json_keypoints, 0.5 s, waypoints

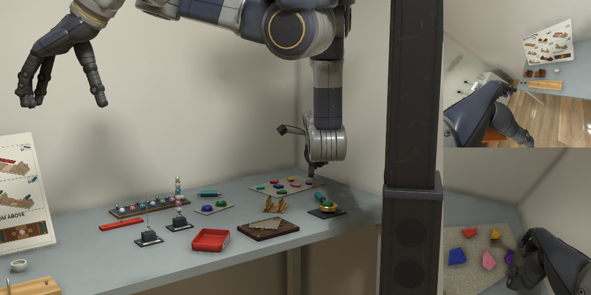R 171 -623 32, 0 0 -100, 10 -99 0, 26, tips 16 18 107, 16 76 108, 6 44 74, -10 40 66, -21 39 60. L 423 396 440, 0 0 -100, -100 0 0, 96, tips 15 12 123, 21 -106 124, 4 -106 125, -13 -107 122, -28 -104 102. Base. Camera -77 1244 586, 27 -93 -24, -96 -27 -3
{"right": {"points": [171.7, -622.8, 151.9, 169.0, -599.9, 31.9, 173.7, -645.8, 31.9], "thumb": [16.0, 18.5, 106.8], "index": [16.2, 75.6, 107.6], "middle": [6.2, 43.6, 74.4], "ring": [-9.9, 39.8, 66.3], "little": [-21.3, 39.2, 59.9]}, "left": {"points": [423.5, 395.4, 560.0, 365.2, 395.7, 440.1, 481.2, 395.7, 439.9], "thumb": [15.1, 12.0, 123.1], "index": [21.1, -105.7, 124.2], "middle": [4.0, -106.2, 125.3], "ring": [-12.5, -106.9, 121.5], "little": [-28.1, -104.4, 102.2]}, "base": [0.0, 0.0, 0.000]}

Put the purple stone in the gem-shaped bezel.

{"right": {"points": [174.0, -624.7, 119.9, 171.3, -601.7, -0.1, 175.9, -647.7, -0.1], "thumb": [15.7, 17.9, 107.2], "index": [16.1, 75.3, 107.5], "middle": [6.2, 43.7, 74.4], "ring": [-10.0, 39.7, 66.1], "little": [-20.9, 39.3, 60.2]}, "left": {"points": [423.6, 395.2, 560.0, 365.2, 395.6, 440.2, 481.2, 395.6, 439.8]}, "base": [0.1, -0.1, 0.000]}
